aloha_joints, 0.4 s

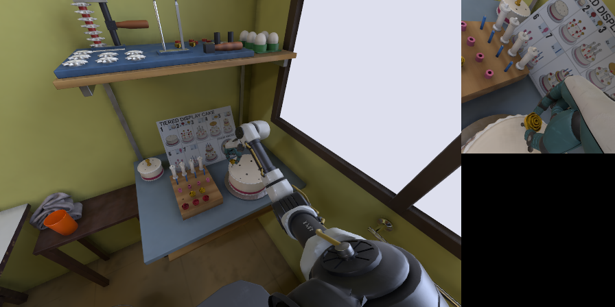R joints 33 28 83 43 -83 -26, 568 -376 146, 0 0 -100, 90 43 0, 13, tips 15 28 124, 15 66 125, 6 45 63, -10 43 56, -22 42 51. Torso joints 436. Base. Head -32 40. Camera 65 -50 699, 65 -40 -65, -53 -85 0
[0.573, 0.494, 1.444, 0.758, -1.456, -0.457, 0.13, 0.015, 0.028, 0.124, 0.015, 0.066, 0.125, 0.006, 0.045, 0.063, -0.010, 0.043, 0.056, -0.022, 0.042, 0.051, 0.436, 0.000, 0.000, 0.000, -0.558, 0.700]

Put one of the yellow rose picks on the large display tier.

[0.570, 0.488, 1.429, 0.761, -1.437, -0.465, 0.00, 0.016, 0.039, 0.121, 0.017, 0.053, 0.122, 0.006, 0.045, 0.063, -0.010, 0.043, 0.056, -0.021, 0.041, 0.051, 0.436, 0.000, 0.000, 0.000, -0.558, 0.701]
